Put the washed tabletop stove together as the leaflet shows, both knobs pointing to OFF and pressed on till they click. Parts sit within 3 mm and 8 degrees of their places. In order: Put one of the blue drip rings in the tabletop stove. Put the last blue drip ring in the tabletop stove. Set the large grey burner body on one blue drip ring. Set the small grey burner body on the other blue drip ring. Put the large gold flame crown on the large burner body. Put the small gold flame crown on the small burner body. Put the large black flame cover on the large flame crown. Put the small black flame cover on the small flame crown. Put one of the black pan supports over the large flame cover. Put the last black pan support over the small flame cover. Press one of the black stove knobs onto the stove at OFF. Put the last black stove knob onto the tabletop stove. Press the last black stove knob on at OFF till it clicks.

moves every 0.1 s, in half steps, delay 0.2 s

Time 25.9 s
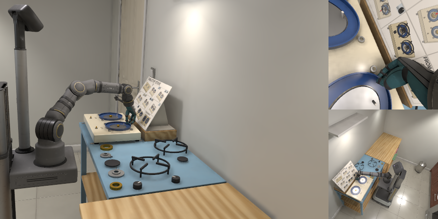C514 R450634689476593471569537562000t514534604i518545604m504545603e387577631

Rt500499500i500502500m500502500
Rt500499500i500502500m500503500
Rt500498499i500503500m500504500
Rt500494500i500507500m500505501
Ri500508500m500505501
Rt500495501i500508501
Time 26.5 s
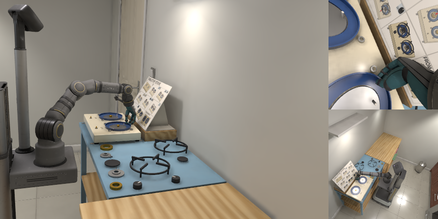C514 R450634689476593471569537562007t513529604i518549604m504550604e387577631

Ri500508502m500502501
R502488498m500501501
R502468498i500508502e498498498
R502442488t500497500i500509501m500503500e494488489
R501418467502500500500i500502500e491470479
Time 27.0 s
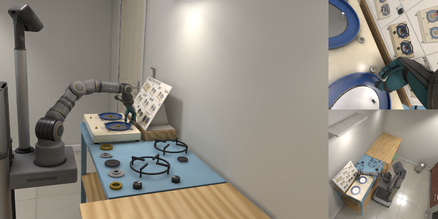C514 R450632689476593471569537562019t513524605i517557606m503554605e387577631

R503422439504498497500t500495500i500501500m500505500
R504448408505498495500i500499500
R504482384507496495500t500495500i500502500m500505500
R503504372507496495500t500496500m500504500
R504512368507496495500t500496500i500503500m500504500
